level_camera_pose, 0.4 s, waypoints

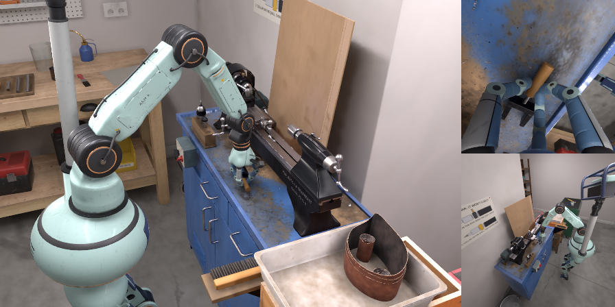R 47 891 1259, 5 100 1, -97 5 -24, 9, tips 0 -20 146, 4 7 143, -7 7 142. Base. Camera 1755, 0 52 85, 100 0 0
R512723565505600501403505476009t500500500i500500500m500500500 B500500500

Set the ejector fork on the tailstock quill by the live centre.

R512715565505600501403505476025t500532479i472479470m526481475
